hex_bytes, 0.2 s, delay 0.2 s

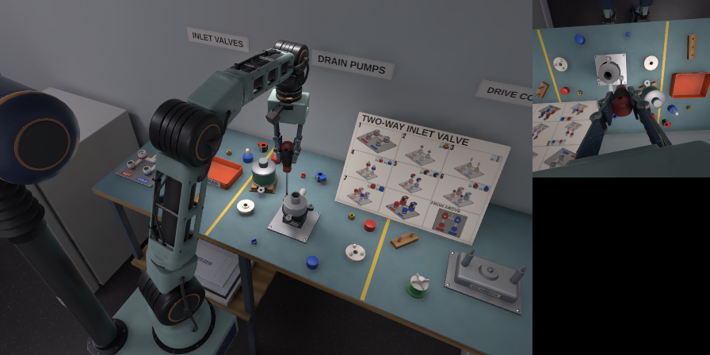R 45 621 774, 0 100 0, -97 0 26, 31. Base. Camera 868, -1 68 74, 100 2 0

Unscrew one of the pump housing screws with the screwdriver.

80081780A8007FBD49FFE800800800
